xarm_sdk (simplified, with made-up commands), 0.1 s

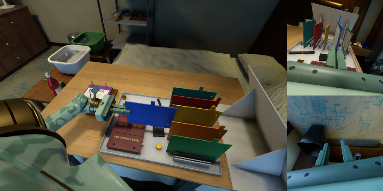R 23 -443 456, 10 -41 -91, 79 59 -18, 30. L 356 314 918, 49 -87 -2, -87 -49 -1, 2. Base. Head 39 46. Camera 134 51 1361, 54 44 -72, 63 -78 0
right.set_servo_cartesian([23.0, -442.6, 455.8, -168.6, 22.6, 131.3])
right.set_gripper_position(230)
left.set_servo_cartesian([356.1, 314.2, 918.4, -146.9, -88.6, -93.5])
left.set_gripper_position(16)
base.move(0.0, 0.0, 0.0)
head.move(39.0, 45.9)

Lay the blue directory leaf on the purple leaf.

right.set_servo_cartesian([23.0, -442.5, 455.7, -168.6, 22.6, 131.3])
left.set_servo_cartesian([340.1, 352.8, 930.3, -136.1, -80.4, -98.7])
left.set_gripper_position(2)
head.move(38.9, 46.0)
